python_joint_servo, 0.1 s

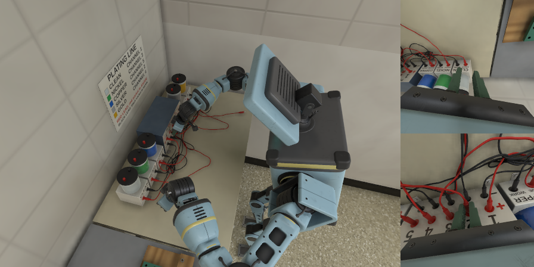R joints 107 26 -101 83 69 -66 63, 626 -135 96, 40 1 -91, -1 100 1, 10. L joints 128 67 -105 117 85 -68 33, 495 301 222, 40 -14 -90, 34 94 0, 26. Torso joints 470. Base. Camera 263 655 1109, 17 -62 -77, -96 -27 1
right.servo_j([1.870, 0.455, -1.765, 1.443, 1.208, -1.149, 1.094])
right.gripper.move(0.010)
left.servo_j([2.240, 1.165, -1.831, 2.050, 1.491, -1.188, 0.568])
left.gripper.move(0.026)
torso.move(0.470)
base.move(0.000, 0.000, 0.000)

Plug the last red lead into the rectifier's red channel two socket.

right.servo_j([1.868, 0.451, -1.765, 1.437, 1.201, -1.143, 1.094])
right.gripper.move(0.000)
left.servo_j([2.239, 1.165, -1.831, 2.048, 1.492, -1.187, 0.566])
